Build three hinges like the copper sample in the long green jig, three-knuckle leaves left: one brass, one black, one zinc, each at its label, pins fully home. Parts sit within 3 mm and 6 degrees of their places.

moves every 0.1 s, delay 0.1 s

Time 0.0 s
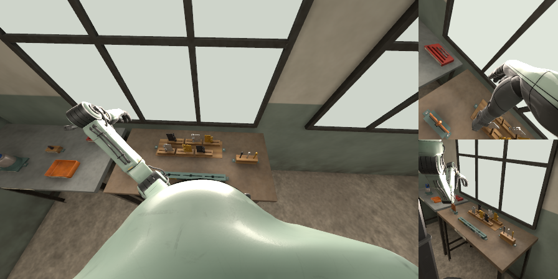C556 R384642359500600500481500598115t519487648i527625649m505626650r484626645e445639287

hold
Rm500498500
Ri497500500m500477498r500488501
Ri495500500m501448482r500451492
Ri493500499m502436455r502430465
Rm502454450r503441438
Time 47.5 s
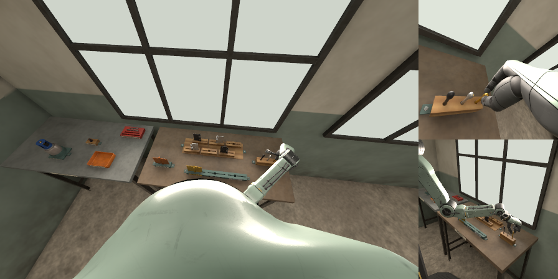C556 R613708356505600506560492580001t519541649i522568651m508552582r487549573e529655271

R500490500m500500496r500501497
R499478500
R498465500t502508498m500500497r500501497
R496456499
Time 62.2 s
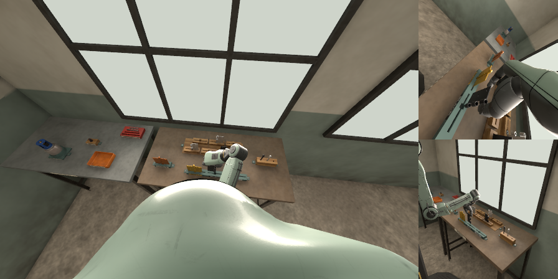C556 R503703337502598517401500512033t520520649i520592650m508554576r486552568e500664252

R500509498
hold
hold
hold
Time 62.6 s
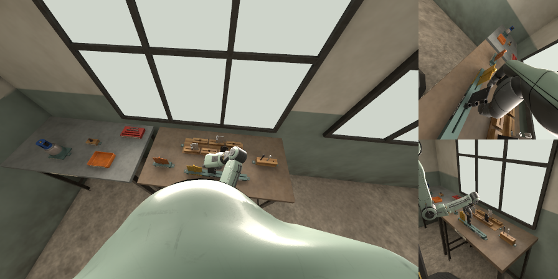C556 R503706336502599517401500512033t520520649i520592650m508554576r486552568e499665250

hold
hold
hold
hold
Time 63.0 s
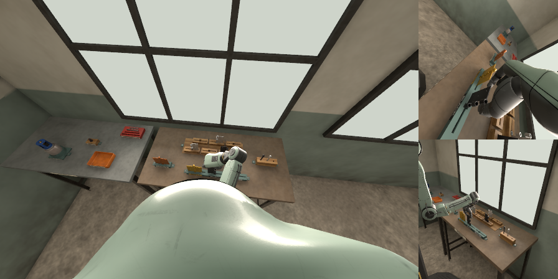C556 R503706336502599517401500512033t520520649i520592650m508554576r486552568e499665250

hold
R501501500
R501503500
R500504500
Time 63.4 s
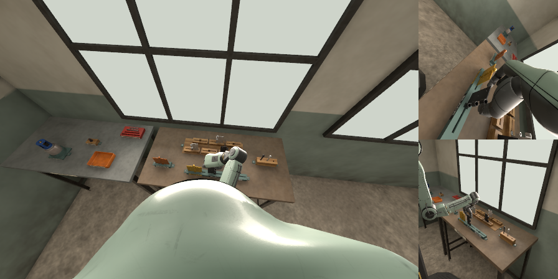C556 R503707336502599517401500512033t520520649i520592650m508554576r486552568e499665250

hold
hold
hold
R500504499
R500508499
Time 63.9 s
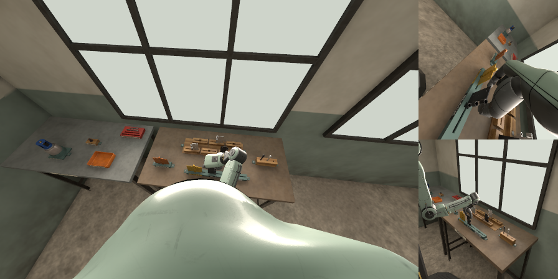C556 R503708336502599517401500512033t520520649i520592650m508554576r486552568e499665250

R500509500
R500507500t500506499i501494499
Rt500502500i500498500
Rt500499500i500501500
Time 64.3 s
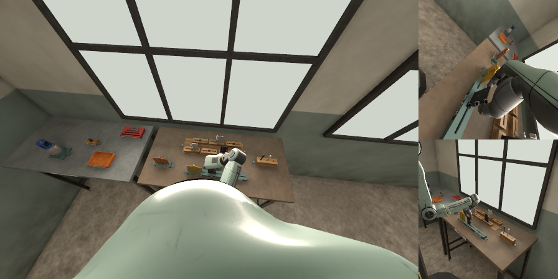C556 R503711336502599517401500512033t519520649i520592650m508554576r486552568e499665249

hold
Rt500499500i500501500
Rt500499500i500501500
Rt500497500i500503500
hold
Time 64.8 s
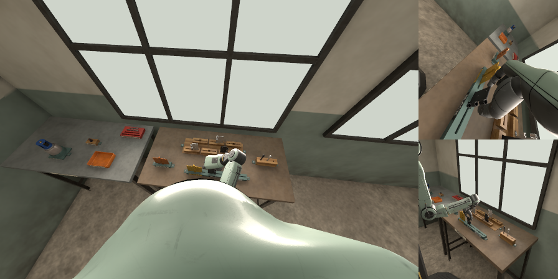C556 R503711336502598517401500512037t519518649i520594650m508554576r486552568e499665249

R500496500m500499503r500499502
R500487500m500499507r500498506
R501482502t500504500i500497500m500499513r500497512
R503484506499500500500t500503500i500498500m500500510
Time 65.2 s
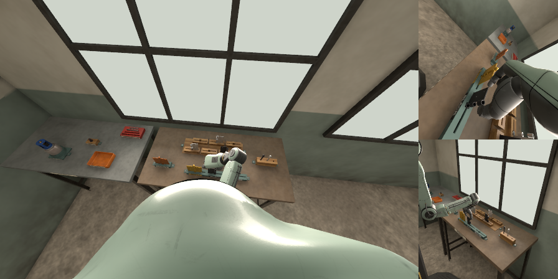C556 R503708336503598517401500512039t519516649i520596650m508553581r487550572e499665249

R507488515497500500500t500507500i500494500m500500503r500499503
R513492528494500501500t500501500i500498500m500500502r500500501
R519494538493500501500t500501500i500498500m500500501
R522493543492500501500
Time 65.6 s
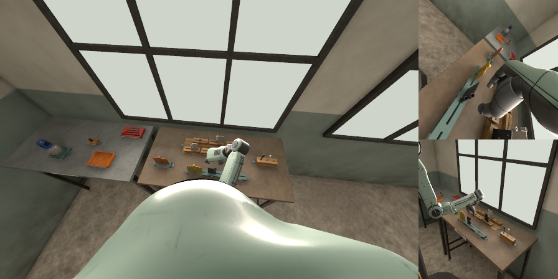C556 R507703345502599511401500512032t519521649i520592650m508552589r487549579e503663260

R522493543492499501500
R520493540493500501500
R518493537493500501500
R517494535494500500500
